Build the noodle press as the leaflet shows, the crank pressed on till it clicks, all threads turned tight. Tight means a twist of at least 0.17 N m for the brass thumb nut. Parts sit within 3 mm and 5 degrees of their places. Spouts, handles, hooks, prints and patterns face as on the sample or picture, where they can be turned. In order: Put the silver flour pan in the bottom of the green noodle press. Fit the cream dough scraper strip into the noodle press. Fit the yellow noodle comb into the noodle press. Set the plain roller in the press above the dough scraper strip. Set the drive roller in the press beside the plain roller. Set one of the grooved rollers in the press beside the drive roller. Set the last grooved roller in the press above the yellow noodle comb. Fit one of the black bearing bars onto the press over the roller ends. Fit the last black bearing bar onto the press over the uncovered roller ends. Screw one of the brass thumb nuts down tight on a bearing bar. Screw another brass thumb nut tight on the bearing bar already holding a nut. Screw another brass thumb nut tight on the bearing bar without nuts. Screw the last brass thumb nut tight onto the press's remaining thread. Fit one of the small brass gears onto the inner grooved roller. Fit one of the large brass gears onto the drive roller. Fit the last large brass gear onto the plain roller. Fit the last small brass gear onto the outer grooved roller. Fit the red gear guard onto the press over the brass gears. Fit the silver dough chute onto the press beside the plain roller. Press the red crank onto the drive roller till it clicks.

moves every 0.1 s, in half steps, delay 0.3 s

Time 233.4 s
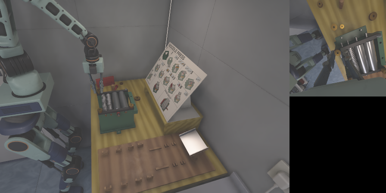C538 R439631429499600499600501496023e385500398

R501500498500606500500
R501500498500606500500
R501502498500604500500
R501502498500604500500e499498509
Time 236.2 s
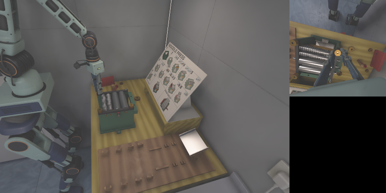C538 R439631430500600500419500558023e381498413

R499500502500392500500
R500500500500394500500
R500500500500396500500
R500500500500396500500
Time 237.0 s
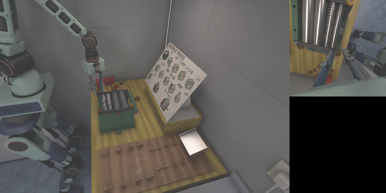C538 R439632429500600499443499418034e383498408

R500500500499394502500
R500500500500396500500
R500500500502394501500
R500500500500396500500
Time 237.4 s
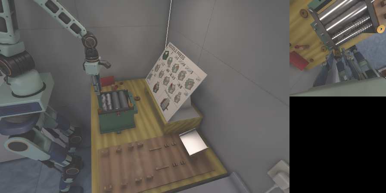C538 R439632429500600499510499400034e383498406

R500500500500396500500
R500500500500396500500e508506472
R500500500500396500500
R501500498500394500500
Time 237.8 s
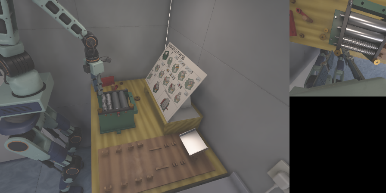C538 R439632429500600499583500444034e385499401

R500500500500396500500
R500500500500396500500
R500500500500394500500e515518453
R500500500500396500500
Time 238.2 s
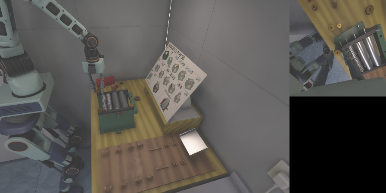C538 R439632429500600499598501520034e387501394

R500500500500400500500
R500500500500418500500
R500500500500444500479
R500500500500490500500
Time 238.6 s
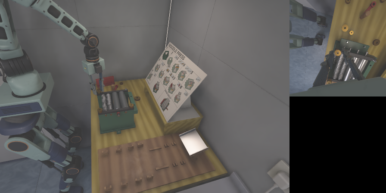C538 R439632429500600499555501584034e390505384

R500502500500534500500
R498500499500572500500
R498502499500596500500
R498502499500606500500
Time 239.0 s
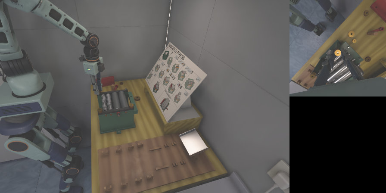C538 R439632429500600499527501596025e391507381

R500502500500608500500
R500502500499606502500
R500502500499604502500e492490533
R500502500500606500500
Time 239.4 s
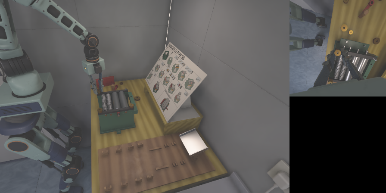C538 R439632429500600499585501552024e387502393

R500502500500606500500
R500502500499606502500
R500502500499604502500
R502502501499604502500e499496513
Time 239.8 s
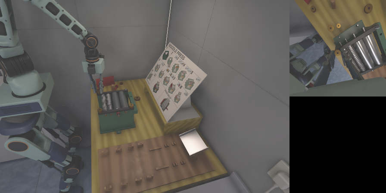C538 R439632429500600500599500486024e385500398

R503502499500606500500
R503502499500606500500
R503502499500604500500
R503502499500606500500
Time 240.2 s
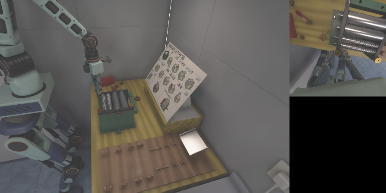C538 R439632429499600499552500414024e384499404

R501502498498606499500
R501502498498604499500
R501502498500604500500
R501502498500606500500e502500504
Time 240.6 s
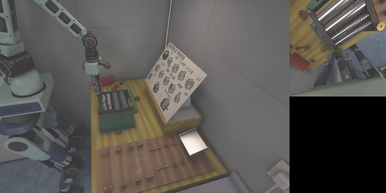C538 R439632430499600500475500403024e383498408

R501502498499606502500
R501502498499604502500
R501502498498604499500
R501502498498604499500
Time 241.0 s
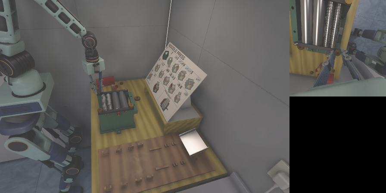C538 R439632430500600500414500450024e383498410

R501502498500604500500
R499502497500606500500
R499502497499602502500
R499502497499582502500
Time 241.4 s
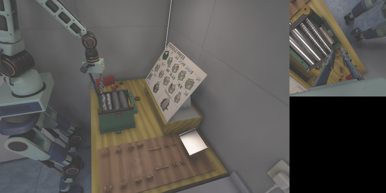C538 R439632430500600500403500525024e382498412

R499502497500560500500
R499502497500534500500
hold
hold
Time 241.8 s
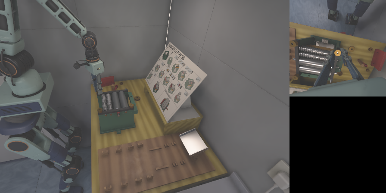C538 R439632430500600500440500580024e381498414

R499502497499476502510
R499502497499452502509
R500500500500426500500e503502488
R499500502500404500500
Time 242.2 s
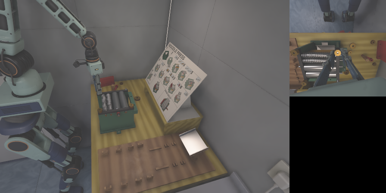C538 R439632430500600500447500585024e382498414

R500500500500394500500
R502500501500396500500
R500500500500396500500
R500500500500394500500
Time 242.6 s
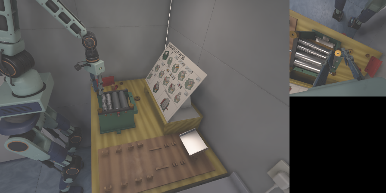C538 R439632429499600499408500540033e382498411

R500500500500394500500
R500500500502396501500
R500500500502396501500
R500500500500396500500
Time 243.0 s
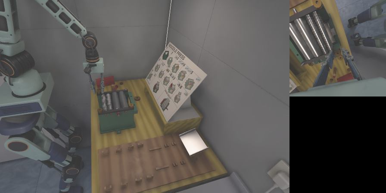C538 R439632429500600499407499463033e383498410

R500500500500396500500e503502483
R500500500500396500500
R501500498500396500500
R500500500500394500500
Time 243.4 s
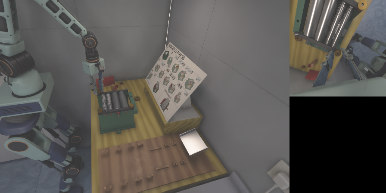C538 R439632429500600499461499408033e383498407

R500500500500394500500
R500500500500394500500
R500500500502396501500e508504475
R500500500500396500500
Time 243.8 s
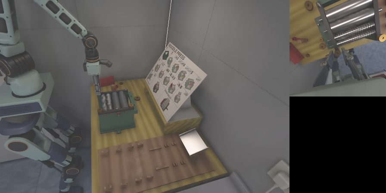C538 R439632429500600499538499407033e384499405

R501500498500396500500
R499500502500396500500
R500500500500394500500e509510466
R500500500500394500500
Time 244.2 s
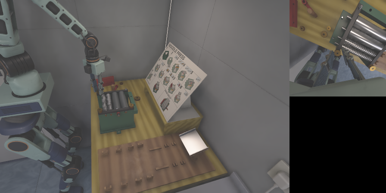C538 R439632429500600499588500453033e385499401

R500500500500396500500
R500500500500396500500
R500502500500396500500
R500500500502400501500
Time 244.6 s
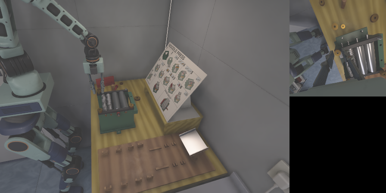C538 R439632429499600499592501539033e387502392

R500500500502418501500
R501500498500444500480
R500500500500490500500
R499500502500534500500
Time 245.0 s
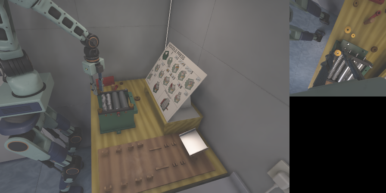C538 R439632429499600499540501592033e391506382

R498500499498572499500
R498500499500594500500
R498500499500604500500
R500500500499604502500e489484540
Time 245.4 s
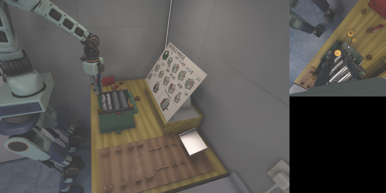C538 R439632429499600499542501591024e390505386

R500500500497604501500
R500500500497602501500
R500500500500604500500
R500500500500604500500
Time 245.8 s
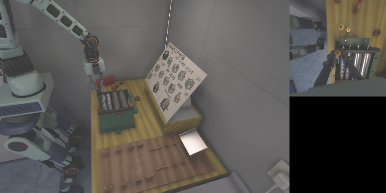C538 R439632429499600499594501535024e387501395

R500500500500604500500
R500500500499604502500e497498517
R502500501500604500500
R502500501500602500500
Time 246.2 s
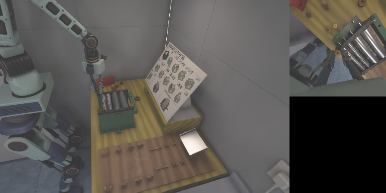C538 R439632429500600499591500459024e384499402

R503500499500604500500
R503500499500604500500
R503500499500604500500
R501500498500604500500
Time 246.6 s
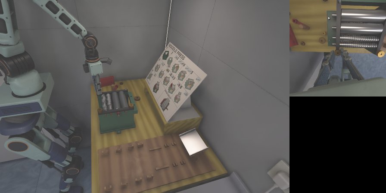C538 R439632429499600499536500407024e384499406

R501500498498602499500
R501500498498604499500e500500504
R501500498500604500500
R501500498500602500500
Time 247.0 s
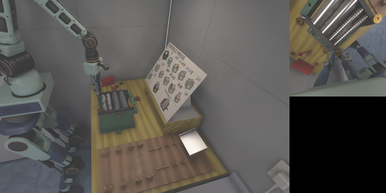C538 R439632430499600500460500408024e383498409

R501500498499592502500
R501500498499584502500
R501500498500574500500
R500500500498568499500
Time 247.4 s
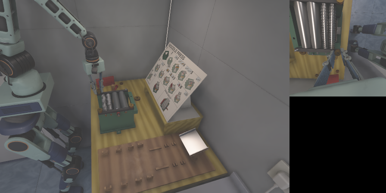C538 R439632430500600500408500461024e383498410

R500500500498562499500
R500500500500554500500
R500500500500550500500
R500500500500546500500
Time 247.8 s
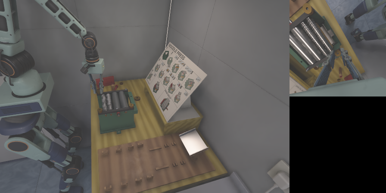C538 R439632429500600499401500513024e382498412

R502500501500540500500
R502500501500534500500
R500500500500520500500
hold
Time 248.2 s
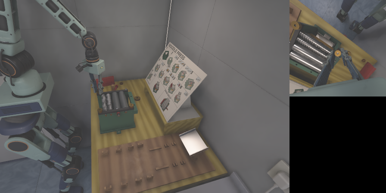C538 R439632429500600499412500547024e382498413

hold
R501500498500516500500
R501500498500532500500
R500500500500536500500
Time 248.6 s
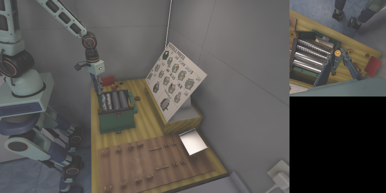C538 R439632430500600500418500557023e382498413

R500500500500534500500
R501500498500520500500
R500500500500508500500
hold
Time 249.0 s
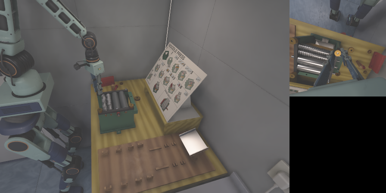C538 R439632430499600500429500570024e382498413

hold
R503500499500500500510
hold
hold
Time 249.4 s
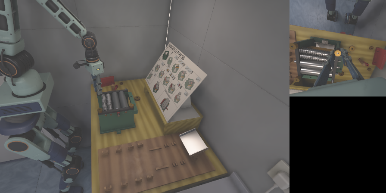C538 R439632430499600500435500576024e382498413

hold
R497500501
hold
hold
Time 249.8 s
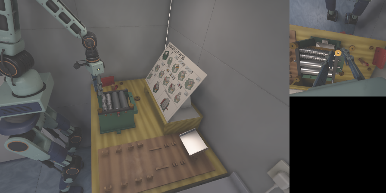C538 R439632429500600500435500576034e382498413

hold
R500490500
R501478503500498500500
R504468509500490500500
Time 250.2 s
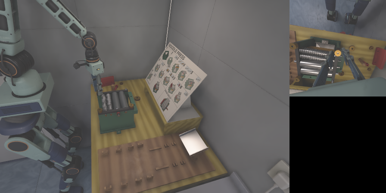C538 R439632430500600500435500576034e382498413

R506468518500482500504
R510478525500472500500
R512488533500464500500
R516496543500452500500
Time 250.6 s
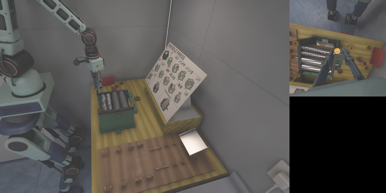C538 R439626431500600500430500572034e378497414

R517500553500438500500
R519510554500430500500e541512502
R517524553500426500500e551516501
R517540545500424500500e559520503
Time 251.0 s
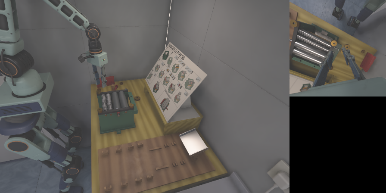C538 R443624440500600499409500542038e381498415

R514554542503426499500
R511568532503430499500
R508578521501436498500
R505580515501444498500
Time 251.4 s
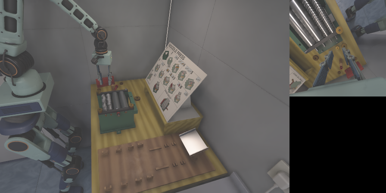C538 R446632451499600499401499487038e394502416

R502576508500450500500
R501568505500458500500
R501560505501464498500e546536505
R502544504501474498500
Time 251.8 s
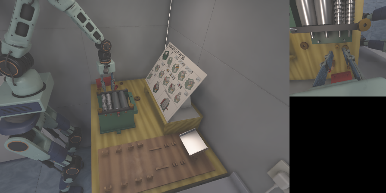C538 R448650454499600499416499445038e409511418

R502526501500484500500
R500510500500492500500
hold
R500500500
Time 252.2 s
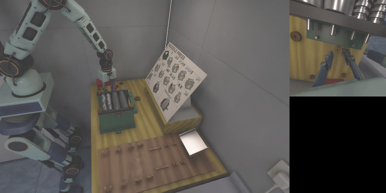C538 R448660455500600499429499429038e417517419

hold
hold
hold
hold
R500510500
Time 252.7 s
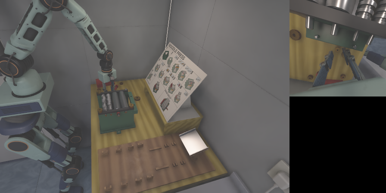C538 R448660455500600499430499428038e417517419

R500522500
R500530500
R502530501
R499526502
R500522500
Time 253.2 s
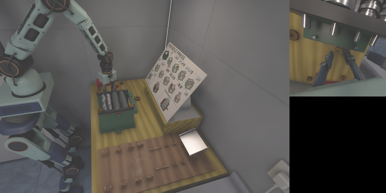C538 R448664455500600499430499428038e419519421

hold
R500504500
hold
hold
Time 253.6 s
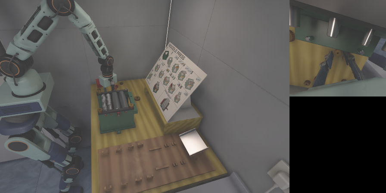C538 R449669455500600499430499428038e422522423

R500500500500500500473
hold
hold
hold
hold
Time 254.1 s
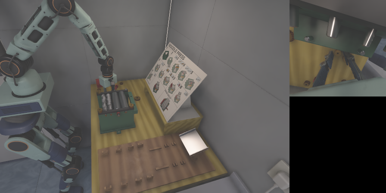C538 R448669455500600499430499428028e422522423

hold
hold
hold
R500488500
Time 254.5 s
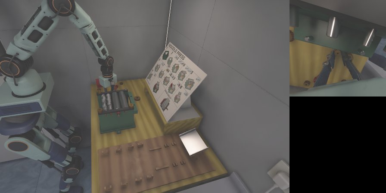C538 R448669455500600499430499428023e422522423

R500474500
R500462500500506500500
R501454498500512500500
R504448498500526500500
R505442499500542500500
